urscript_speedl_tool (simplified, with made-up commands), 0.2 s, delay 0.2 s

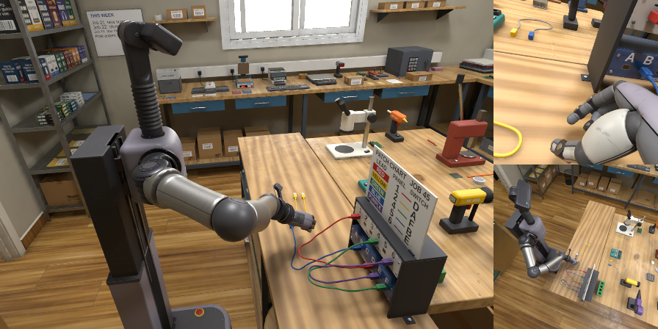R 174 677 813, 20 82 53, 94 -1 -35, 13, tips 13 21 104, 13 57 105, 5 37 62, -9 34 55. Base. Camera 737, -2 47 88, 100 4 0

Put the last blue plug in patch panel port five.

speedl(in_tool([0.009, -0.046, 0.071, 0.29, 0.01, -0.42]), a=5)
rq_move(214)
set_thumb([0.000, 0.000, 0.000])
set_index([0.000, 0.000, 0.000])
set_middle([0.000, 0.000, 0.000])
set_ring([0.000, 0.000, 0.000])
set_base([0.000, 0.000, 0.00])
